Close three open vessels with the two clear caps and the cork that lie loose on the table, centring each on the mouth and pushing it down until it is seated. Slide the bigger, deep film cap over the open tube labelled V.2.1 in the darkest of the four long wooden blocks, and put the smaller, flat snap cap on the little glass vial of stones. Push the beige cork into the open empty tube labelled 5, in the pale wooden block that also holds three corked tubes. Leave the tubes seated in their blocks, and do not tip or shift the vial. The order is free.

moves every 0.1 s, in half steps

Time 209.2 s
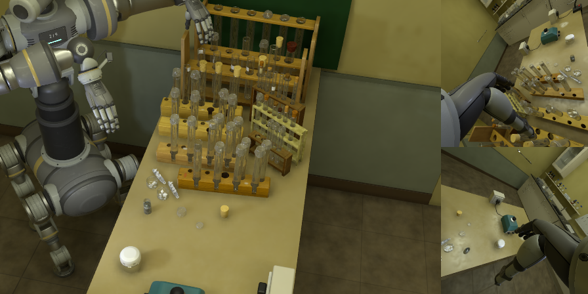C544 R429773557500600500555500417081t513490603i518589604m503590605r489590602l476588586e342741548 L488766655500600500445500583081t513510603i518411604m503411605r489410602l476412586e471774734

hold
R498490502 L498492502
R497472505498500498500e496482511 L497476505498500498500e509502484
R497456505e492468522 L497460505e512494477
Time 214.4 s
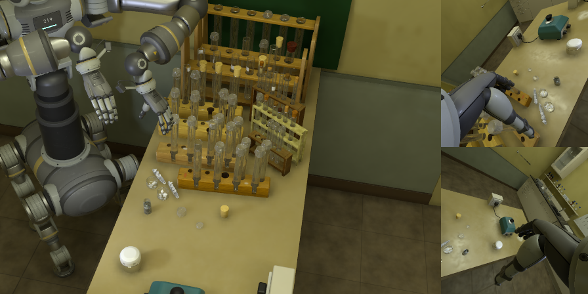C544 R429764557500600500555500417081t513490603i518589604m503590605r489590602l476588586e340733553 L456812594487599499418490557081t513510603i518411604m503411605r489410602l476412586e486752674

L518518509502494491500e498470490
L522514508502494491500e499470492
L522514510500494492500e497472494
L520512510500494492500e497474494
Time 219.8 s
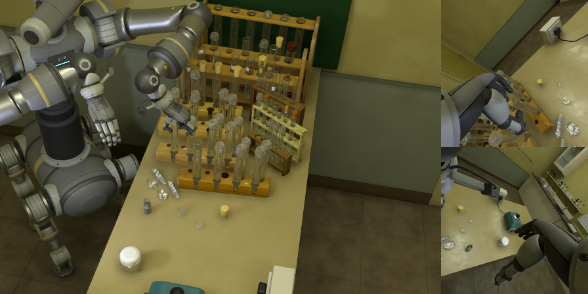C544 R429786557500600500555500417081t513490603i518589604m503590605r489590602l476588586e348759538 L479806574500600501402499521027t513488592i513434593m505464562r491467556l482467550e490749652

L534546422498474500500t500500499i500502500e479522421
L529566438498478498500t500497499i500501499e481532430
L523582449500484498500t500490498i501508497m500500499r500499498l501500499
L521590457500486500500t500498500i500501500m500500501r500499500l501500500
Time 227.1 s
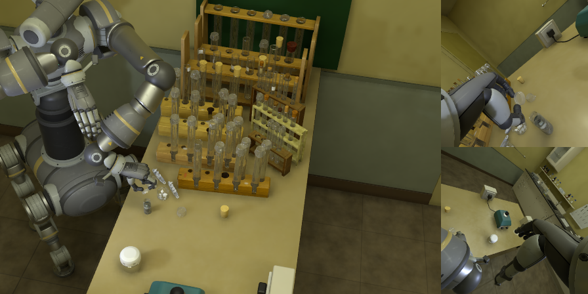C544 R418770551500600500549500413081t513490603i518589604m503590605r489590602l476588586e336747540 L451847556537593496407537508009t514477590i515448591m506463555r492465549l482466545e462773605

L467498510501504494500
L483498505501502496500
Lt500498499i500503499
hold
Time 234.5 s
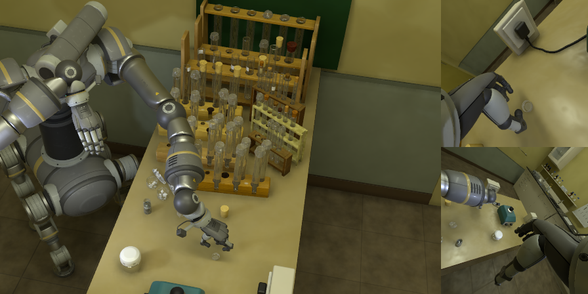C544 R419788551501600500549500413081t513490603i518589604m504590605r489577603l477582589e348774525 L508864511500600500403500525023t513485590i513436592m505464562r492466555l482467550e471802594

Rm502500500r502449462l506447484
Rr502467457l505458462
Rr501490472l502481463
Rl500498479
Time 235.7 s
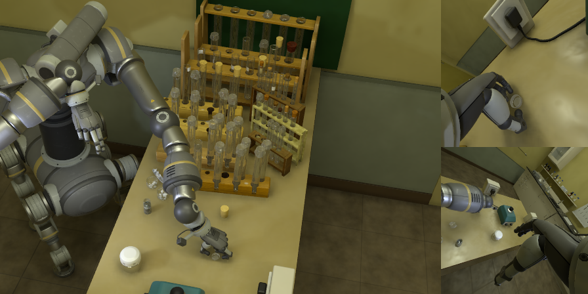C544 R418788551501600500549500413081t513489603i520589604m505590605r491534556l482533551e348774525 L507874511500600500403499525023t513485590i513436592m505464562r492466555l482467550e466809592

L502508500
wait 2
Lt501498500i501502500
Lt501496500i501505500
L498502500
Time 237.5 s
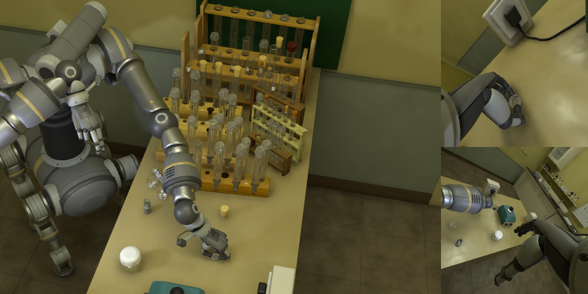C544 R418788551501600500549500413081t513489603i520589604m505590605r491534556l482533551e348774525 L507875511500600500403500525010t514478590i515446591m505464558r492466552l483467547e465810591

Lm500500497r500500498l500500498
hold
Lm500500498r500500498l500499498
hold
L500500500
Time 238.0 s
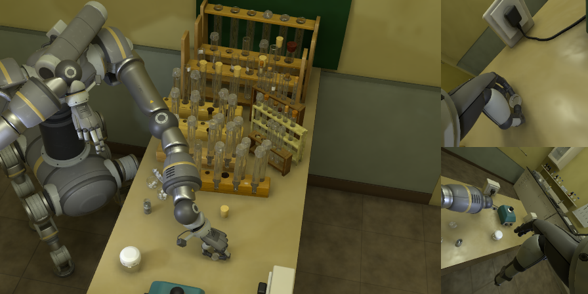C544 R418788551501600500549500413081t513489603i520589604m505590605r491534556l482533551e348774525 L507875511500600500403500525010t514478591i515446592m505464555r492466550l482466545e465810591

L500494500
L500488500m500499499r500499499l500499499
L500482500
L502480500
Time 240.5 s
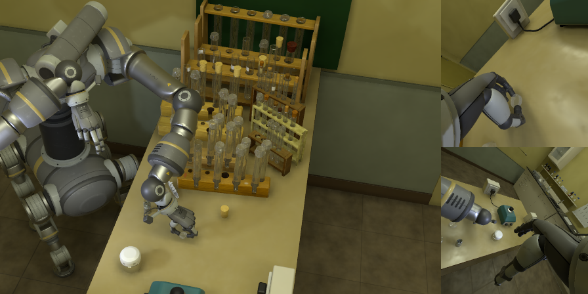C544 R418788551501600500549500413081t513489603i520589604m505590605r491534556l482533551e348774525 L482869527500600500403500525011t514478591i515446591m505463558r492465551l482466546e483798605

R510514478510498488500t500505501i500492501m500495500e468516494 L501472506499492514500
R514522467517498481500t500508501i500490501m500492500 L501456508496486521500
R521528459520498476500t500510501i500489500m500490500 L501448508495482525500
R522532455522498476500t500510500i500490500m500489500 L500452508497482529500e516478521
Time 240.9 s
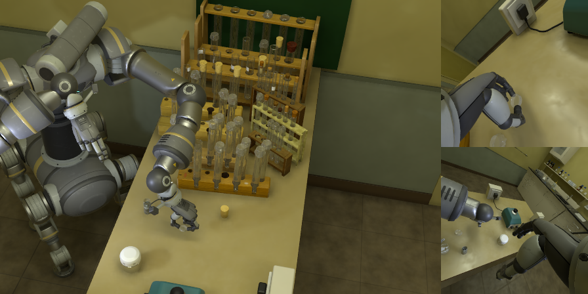C544 R422792544513598512551503414070t513497605i520578606m505582605r491534556l482533551e341781524 L482861529486599496402486516011t514478591i515446591m505463558r492465551l482466546e487795609

R522532453522496474500t500511500i500489500m500489500 L497458505497482529500
R520532456522496474500t500511500i500490500m500489500 L496460503495480529500
R520534454522498474500t500511500i500496500m500490500 L494466503495480529500
R522534455523498473500t500504500i500496500m500495500 L494470501495482529500
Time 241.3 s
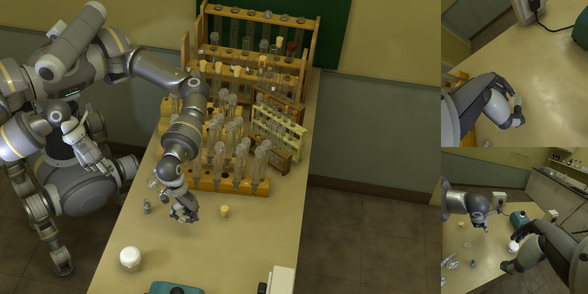C544 R428799535531591528554508416044t513511605i520566605m505568605r491534556l482533551e332793523 L480852529465593489406465503011t514478591i515446591m505463558r492465551l482466546e490793612

R522532455523498473500t500503500m500496500 L494472499497482529500
R522532455522498474500t500502500l500500499 L492472500497482527500
R522534455522498474500t501513498i500493499m500493498r500500498l500500498 L492474500495480527500
R522534455522498474500t500501500i501500500m500499500r500500499l501500500 L492474500495480529500
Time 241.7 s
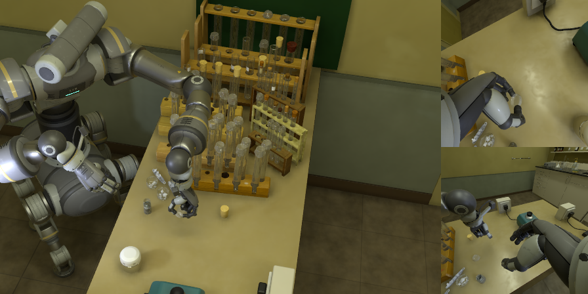C544 R433806526547577544557511419034t513516604i520563605m505563605r491534555l482533550e327804525 L478845529449583480416446491011t514478591i515446591m505463558r492465551l482466546e491793615

R522534455522498474500i500501500m500501500 L492476500495482529500
R522534457522498476500m500503501r500500501l500500501 L490476500495482529500
R525534459522498476500 L490476500495482529500e508500513
R525534461522498474500i500501500 L490476500495482529500
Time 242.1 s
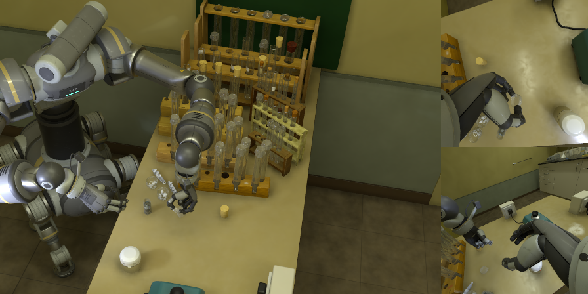C544 R439813517559558556561514422037t513514605i520563605m505564605r491534555l482533550e327814527 L476840529435569469432429483011t514478591i515446591m505463558r492465551l482466546e493794618

R526534463523496473500 L490476500495480527500
R526532467523496473500 L492478500497480527500
R527530472522498474500 L490476500497482529500
R527528481522498476500 L489476498495482529500
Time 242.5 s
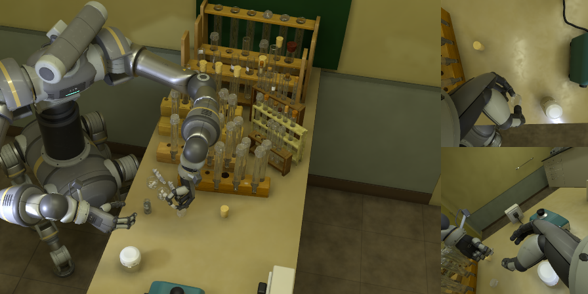C544 R445819510567535566566514426037t513514605i520564605m505564605r491534556l482533550e332825530 L473834528427553457452415477011t514478591i515446591m505463558r492465551l482466546e495796621

R528526489522498476500 L490476500495482529500
R532524498522498474500 L488478500495482529500
R534522506522498474500 L487476498495480529500
R536518520522498474500 L488478500497482527500
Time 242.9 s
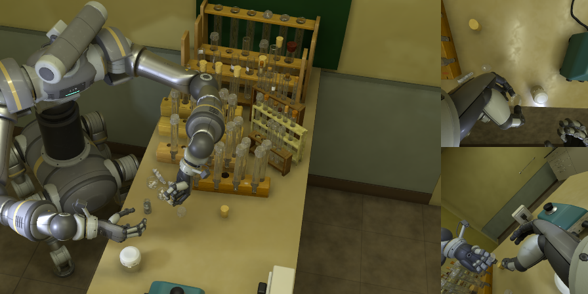C544 R452823509569510571570514430037t513514605i520564605m505564605r491534556l482533550e340835535 L470828527425535444475406475011t514478591i515446591m505463558r492465551l482466546e496799625

R538514531522498476500 L490480500496484523500
R537512536522498478500 L492486500495488519500
R535510534520498478500 L494490501498492513500
R528510527515500483500 L498494500499496506500
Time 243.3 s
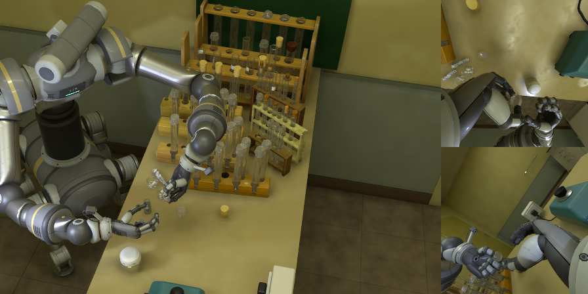C544 R460825516568486572573512433037t513514605i520564605m505564605r491534556l482533550e349846543 L469824527426523436491403475011t514478591i515446591m505463558r492465551l482466546e498801628

R518506519510500488500
R508502511
R503500504
R500500500500500500500
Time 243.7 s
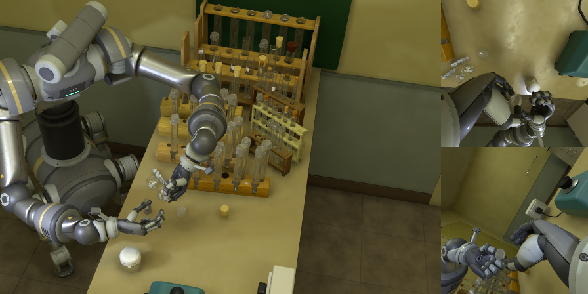C544 R462826519567479571574511434037t513514605i520564605m505564605r491534556l482533550e351848546 L469824527426522436492403476011t514478591i515446591m505463558r492465551l482466546e498801628

hold
R500500502
R508498509500498500500
R515496515
R522494520500496498500
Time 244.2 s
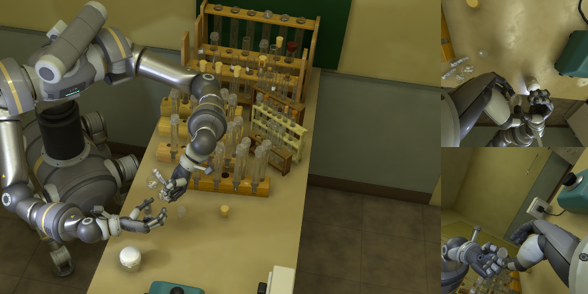C544 R464825521566479572575511435037t513514605i520564605m505564605r491534556l482533550e352848546 L469824527426522436492403476011t514478591i515446591m505463558r492465551l482466546e498801628

R525492524
R522492522502496498500
R518494519
R512496512
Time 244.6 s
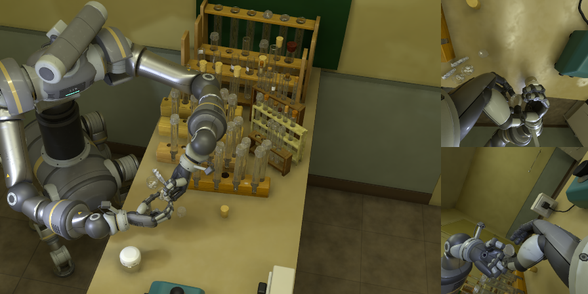C544 R469824526564477573577510437037t513514605i520564605m505564605r491534556l482533550e356849547 L469824527426522436492403476011t514478591i515446591m505463558r492465551l482466546e498801628

R510496508
R505498505
hold
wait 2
R500500498t500504500i500496500m500496500
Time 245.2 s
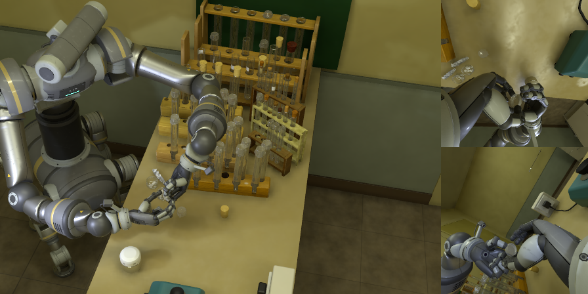C544 R469824527564477573577510437037t513514605i520564605m505564605r491534556l482533550e357849547 L469824527426522436492403476011t514478591i515446591m505463558r492465551l482466546e498801628

R499500496t500506500i500495500m500495500
Ri500495500m500495500
Rt500505500i500495500m500495500
Rt500505500i500495500m500495500
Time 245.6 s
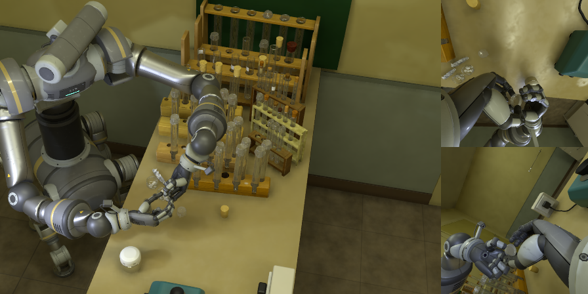C544 R469824526564477573577510436026t513520605i520558605m505558605r491534556l482533550e357848547 L469824527426522436492403476011t514478591i515446591m505463558r492465551l482466546e498801628

Rt500505500i500495500m500495500
Rt500505500i500495500m500495500
Rt500500499i500495500m500499500
Rt500504499i500499499m500498499 Lt501499499i500502499
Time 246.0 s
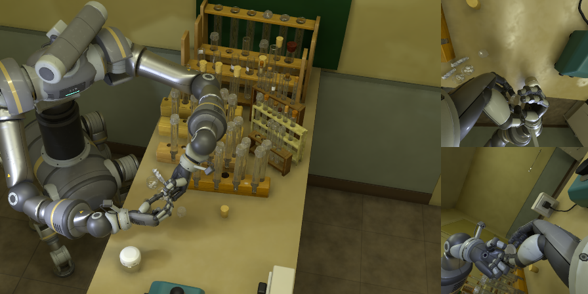C544 R469824526564477573577510436020t513522605i520554606m505555606r491534556l482533550e357848547 L469824527426522436492403476011t514478591i515446591m505463558r492465551l482466546e498801628

Rt500509498i500498499m500497498r500500498l501500498 Li500501500
Lt500501500i500499500
Rt500508498i499497499r500500497
Rt500506498m500496499l500500498 Lt499502500
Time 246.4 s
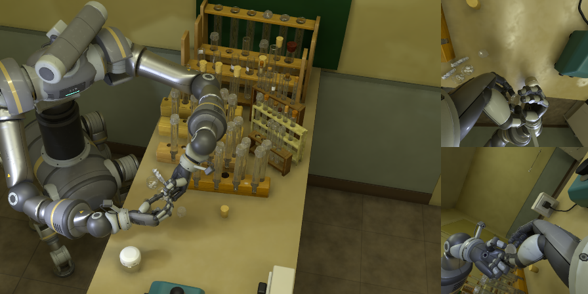C544 R469824526564477573577510437018t513524605i520554605m505555605r492534554l482533548e357848547 L469824527426522436492403476012t514479591i515445592m505463558r492465551l482466546e498801628

Rr500500498l500500498 Li500499500
Rr500500498l500500498 Lt500503500i500497500
Lt499506500i499492499m500500501r500500501l500500501
Lt499507500i498491499m500500503r500501502l500501502
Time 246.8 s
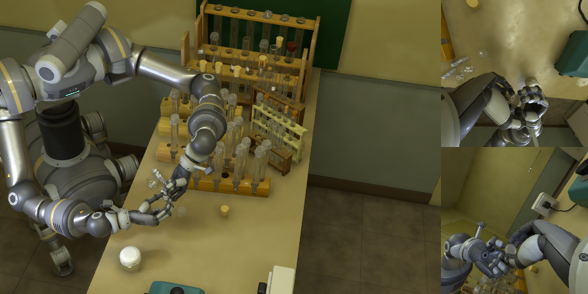C544 R469824526564477573577510436019t513523604i520554605m506555605r492533551l482533546e357848547 L469824527426522436492403476018t514483591i515441591m505463558r492465551l482466546e498801628

Lt499504500i498493500m500500504r500501503l500501502
Rr500501499l500501499 Ll500501502
Lm500500502
Lr500500502l500500501
Ll500500501
hold
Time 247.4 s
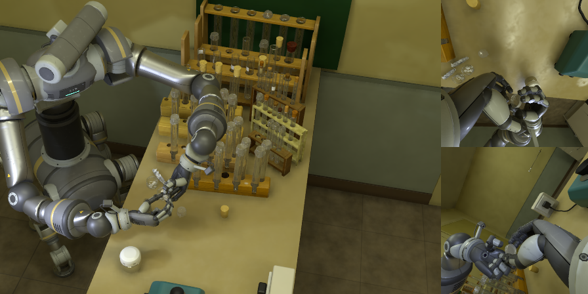C544 R469824526564477573577510436019t513523604i520554605m506555605r492534550l482534545e357848547 L469824527426522436492403476025t513487591i513434591m505464562r492466556l482468550e498801628

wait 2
L505498505
L512496510
L522494518
L527492523e510490522
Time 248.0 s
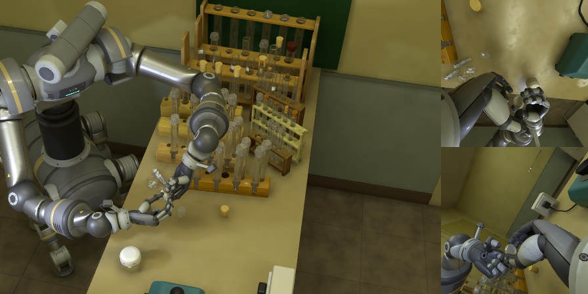C544 R469824526564477573577510436019t513523604i520554605m506555605r492534550l482534545e357848547 L471823529426522436492403476025t513487591i513434591m505464562r492466556l482468550e499801630

L527492523
L524492518
L514496510
R500502500
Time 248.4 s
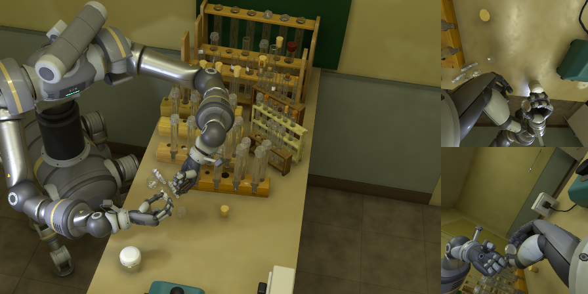C544 R469824526564477573577510436019t513523604i520554605m506555605r492534550l482534545e357848547 L476822533426522436492403476025t513487591i513434591m505464562r492466556l482468550e500800634

hold
hold
R496500503497498505500 L504500501503504493500
R493500503492498512500 L509500502503508485500
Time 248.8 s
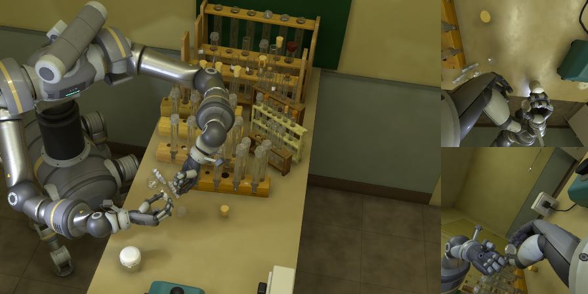C544 R469824526564479574577511437019t513523604i520554605m506555605r492534550l482534545e356848547 L476822533426524437490404475025t513487591i513434591m505464562r492466556l482468550e500799633

R489502506487500519500t501506499i500498500r500501500 L513500502506512479500
R487504508484500523500 L516500501509514474500
R487504508483498528500e461450454 L518500501509514470500
R485504509483498530500 L516502501508516468500
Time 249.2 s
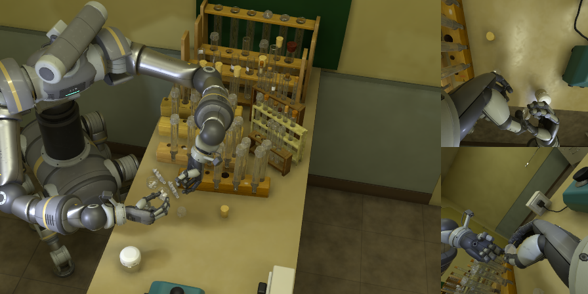C544 R467825528565498576575516436019t513523604i520554606m506555605r492535550l482534545e349840539 L480822534426541446470409472025t513487591i513434591m505464562r492466556l482468550e499795629

R484504511481500530500t500505499 L516500501509516470500
R484504511481500530500m499497499l500500501 L516500501511516470500
R486504511481498530500 L517500503511514470500
R488506510482498532500 L517502503509514470500
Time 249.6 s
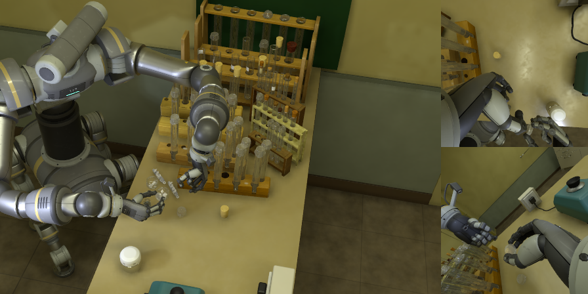C544 R463827530563523575571523433019t513523604i520554606m505555605r492535550l482534546e344829531 L484823535433561459446421470025t513487591i513434591m505464562r492466556l482468550e497790625

R488506512480498532500 L516502501509516470500e491474485
R486506513479498530500 L514500501509516470500e489472484
R486506513481500530500 L514500501509516470500
R488506514481500530500 L517502503509516470500
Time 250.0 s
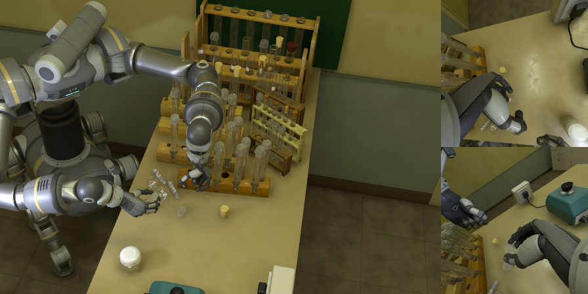C544 R460829533554548569565529430019t513523604i520554606m505555605r492535550l482534546e344819528 L487824536444578471427437473025t513487591i513434591m505464562r492466556l482468550e495785622

R491510516481498530500 L516504501511516470500
R493512516481498530500 L516502501509516470500
R493510518481500530500 L513502502509514470500
R493510520481500530500 L515502503509514470500
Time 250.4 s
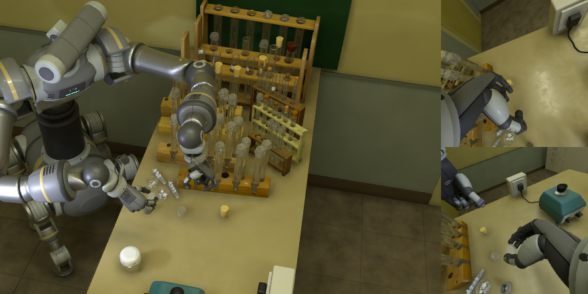C544 R457832536540568561558532426019t513523604i520554606m505555605r492535550l482534546e348811526 L491825537461590483412458479025t513487591i513434591m505464562r492466556l482468550e493782619

R493514520481498530500 L514502501509516470500
R493516520482498532500 L514504501511516470500
R496516521482498532500 L513504502511516470500
R498518523481498530500 L514502501509516470500e495484495
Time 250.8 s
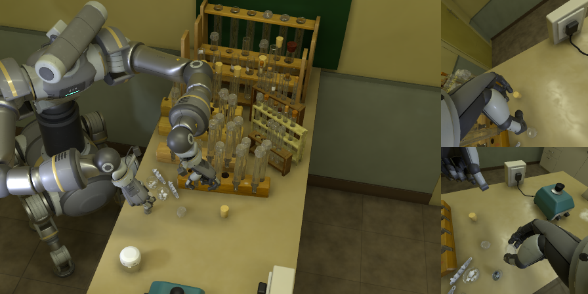C544 R455836540522583551551534421019t513523604i520554606m505555605r492535550l482534546e355805525 L495826537481598494403481488025t513487591i513434591m505464562r492466556l482468550e491780617

R498520523481500530500 L513504504507514474500
R498520523481500530500t499505499m501497499 L511504502506510479500
R498518523481498530500 L508502500505508485500
R497520525481498530500 L504500501502506489500
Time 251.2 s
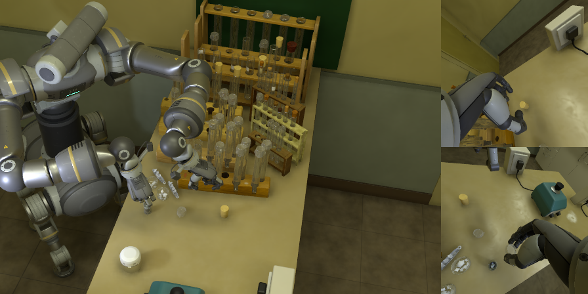C544 R454841545502593538544533417019t513523604i520554606m505555605r492535550l482534546e366800527 L498827538497600500400497496025t513487591i513434591m505464562r492466556l482468550e491778616

R498518521482500526500
R499516516486500521500 L502502500500500498500
R498512513489500516500
R500508510494500511500
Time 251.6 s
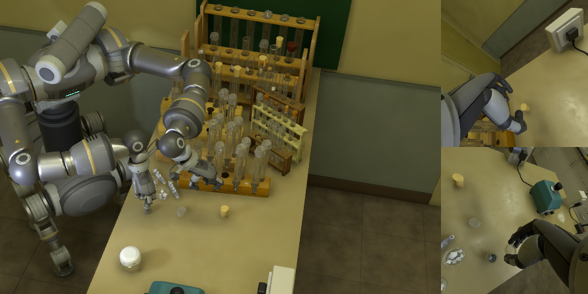C544 R453844548486595527539530413019t512523605i520554606m506555605r492535550l482534546e374798530 L499827538500600500400500497025t513487591i513434591m505464562r492466556l482468550e491778616

R501504504497500507500
hold
R500500500
hold
R500504502
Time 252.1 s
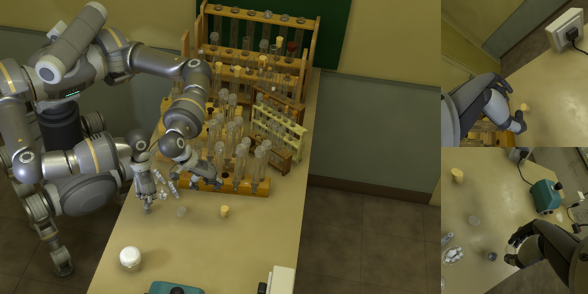C544 R453845549483595526538530413019t512523605i520554606m506555605r492535550l482534546e376797531 L499827538500600500400500497025t513487591i513434591m505464562r492466556l482468550e491778616

R500520508
R497538517
R497542519 L500500500
R497538517
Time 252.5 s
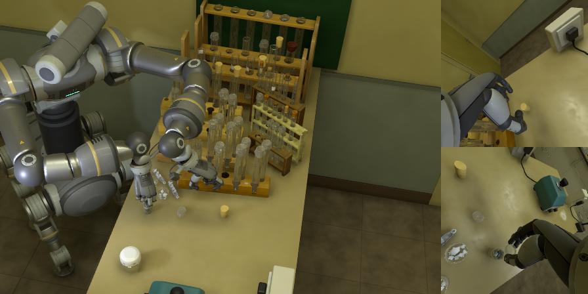C544 R453851551484595526538530413019t512523605i520554606m506555605r492535550l482534546e376801532 L499827538500600500400500497025t513487591i513434591m505464562r492466556l482468550e491778616

R498528513
R500520508t501505499
R501510504
hold
